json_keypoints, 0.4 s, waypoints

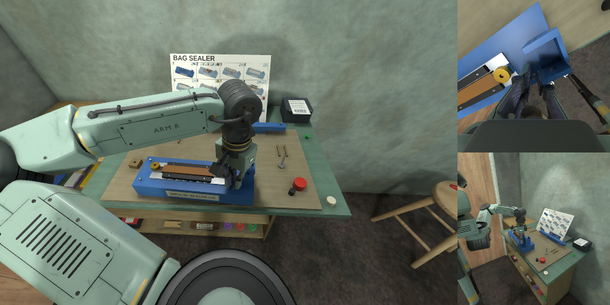R 520 -29 101, -1 1 -100, -61 -79 0, 12. Base. Camera 236 -3 519, 69 -2 -73, -4 -100 0
{"arm": {"points": [520.5, -29.6, 220.7, 529.7, -16.2, 100.7, 510.1, -41.4, 100.7]}, "base": [0.0, 0.0, 0.000]}

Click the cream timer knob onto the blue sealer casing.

{"arm": {"points": [518.3, -56.0, 291.3, 539.3, -33.5, 171.4, 496.9, -77.4, 171.2]}, "base": [0.1, 0.0, 0.000]}
